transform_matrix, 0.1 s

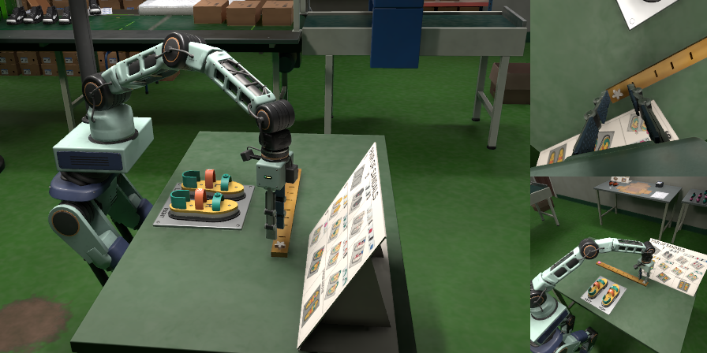R 570 -382 888, -1 0 -100, 23 97 0, 42. Base. Camera 719 -1611 1616, -12 89 -43, 99 13 -3
matrix: -0.972 0.234 -0.015 0.570 0.234 0.972 0.004 -0.382 0.015 0.001 -1.000 0.888; gripper: 0.042
base: 0.000 0.000 0.000

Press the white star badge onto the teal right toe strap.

matrix: -0.969 0.246 0.000 0.580 0.246 0.969 -0.005 -0.391 -0.002 -0.005 -1.000 0.878
